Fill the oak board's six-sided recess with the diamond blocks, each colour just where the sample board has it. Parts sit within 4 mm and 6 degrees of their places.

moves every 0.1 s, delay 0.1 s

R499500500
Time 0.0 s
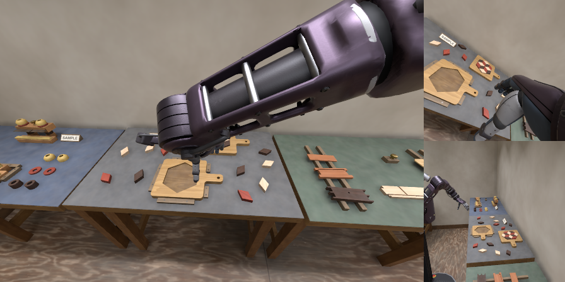C539 R496569316500600500527500596081t513490603i518589604m503590605r489590602l476588586e549496275 E516539

Rm500499500
Ri498500500m500484499r500491501l500498501
Ri496500500m500463488r500464495l502480506
Ri496500500m501453468r502446473l505455497
Ri497500500m502464463r502457456l506448473
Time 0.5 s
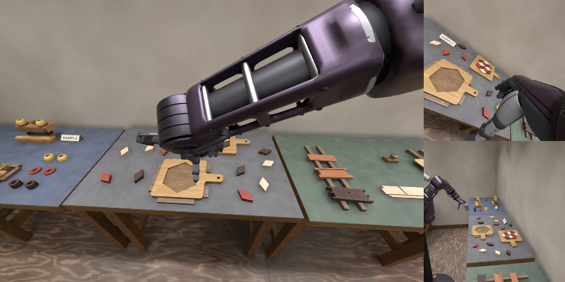C539 R496569316500600500527500596073t513490603i515589604m503562599r489566601l477576590e549496275 E516539

Rm501484473r502480463l503468461
Rm501496488l502489470
Rm500499494l500500486
Rm500500496r500500495l501500495
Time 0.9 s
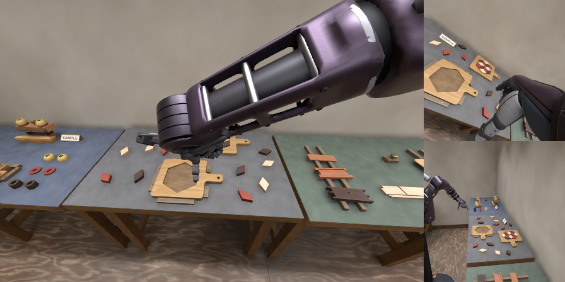C539 R496569316500600500527500596061t513489603i513589604m505537566r491533560l482532554e549496275 E516539

Rr500500498l501500498 B502502502
Rr500500498l500500499 B508506509
R499500500r500500499 B517511518
B526517527
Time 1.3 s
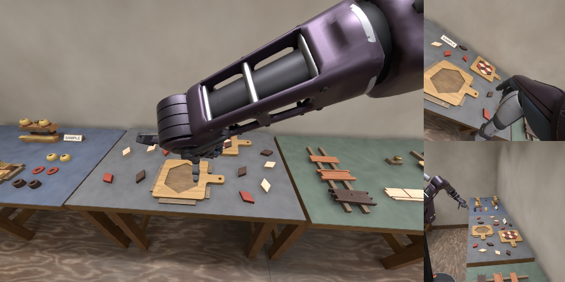C539 R496569316499600500527500596061t513489603i513589604m505537563r491533557l482532551e549497275 E516539

B533523535
B540528543
B545532549
B549536554
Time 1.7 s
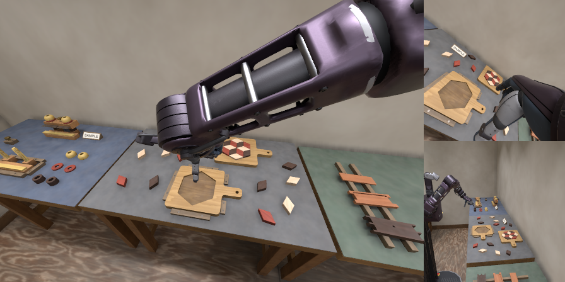C539 R495569316500600500527500596061t513489603i513589604m505537563r491533556l482532551e550496271 E516539

B552539558
B554540559
B556542562
B556541561
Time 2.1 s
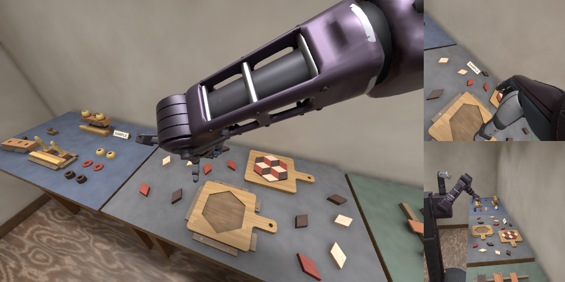C539 R496569316500600500527500596061t513489603i513589604m505537563r491533556l482532551e551496270 E516539

B554540559
B550537555
B546534551
B542530546
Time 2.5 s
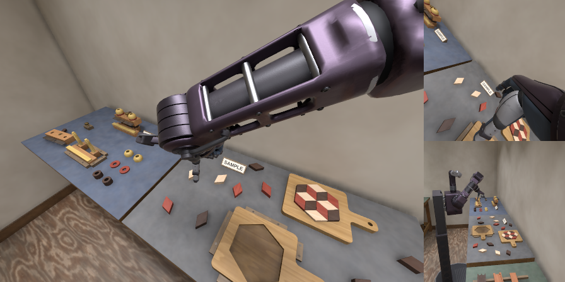C540 R496569315500600500527500596061t513489603i513589604m505537563r491533556l482532551e551496270 E516539

B536525539
B529520531
B521514522
B513508514
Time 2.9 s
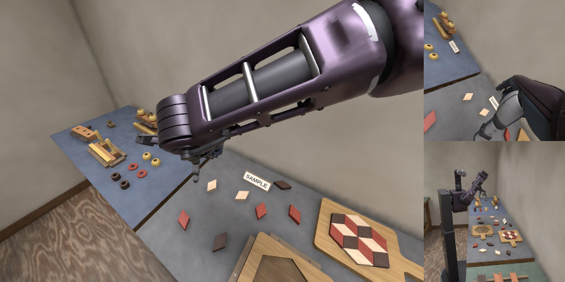C540 R496569315500600500527500596061t513489603i513589604m505537563r491533556l482532551e550496271 E516539

hold
hold
hold
hold
